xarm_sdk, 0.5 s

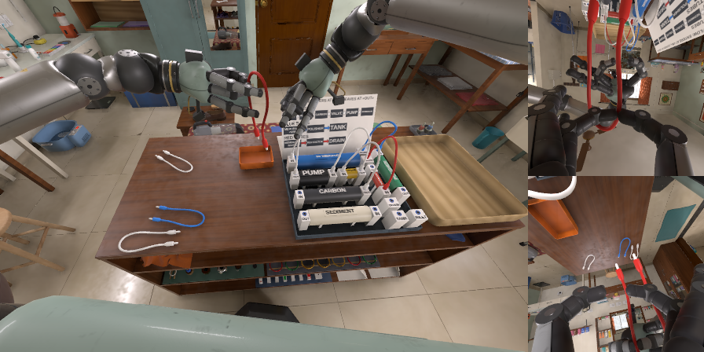R 589 5 1181, -19 62 -76, -98 -12 15, 25, tips 0 -22 129, 23 103 129, 0 20 130, -23 103 129. L 563 83 1265, 23 -96 -17, 97 23 -1, 0, tips 0 12 129, 23 -77 145, 0 -5 131, -23 -78 145. Base. Head 6 50. Camera 133 10 1475, 63 6 -77, 10 -100 0
right.set_servo_cartesian([589.1, 4.6, 1181.4, 168.7, 39.3, -90.3])
right.set_gripper_position(167)
right.move_thumb(0.0, -22.1, 129.0)
right.move_index(23.0, 102.9, 128.8)
right.move_middle(0.0, 20.4, 130.4)
right.move_ring(-23.0, 103.0, 128.8)
left.set_servo_cartesian([563.1, 83.2, 1264.7, -176.8, 80.1, 106.6])
left.set_gripper_position(0)
left.move_thumb(0.0, 11.8, 129.4)
left.move_index(23.0, -77.1, 145.2)
left.move_middle(0.0, -5.5, 131.5)
left.move_ring(-23.0, -77.7, 145.4)
base.move(0.0, 0.0, 0.0)
head.move(5.6, 50.5)

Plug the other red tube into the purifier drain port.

right.set_servo_cartesian([587.8, 3.4, 1182.3, 168.8, 39.3, -90.5])
right.set_gripper_position(164)
right.move_thumb(0.0, -22.2, 128.8)
right.move_index(23.0, 103.1, 128.8)
right.move_middle(0.0, 20.8, 131.0)
right.move_ring(-23.0, 103.0, 128.3)
left.set_servo_cartesian([562.3, 81.7, 1265.3, -176.8, 80.0, 106.6])
left.move_thumb(0.0, 3.0, 124.1)
left.move_index(23.0, -77.2, 145.1)
left.move_middle(0.0, 8.2, 121.7)
left.move_ring(-23.0, -78.5, 144.7)
base.move(0.0, -0.1, 0.0)
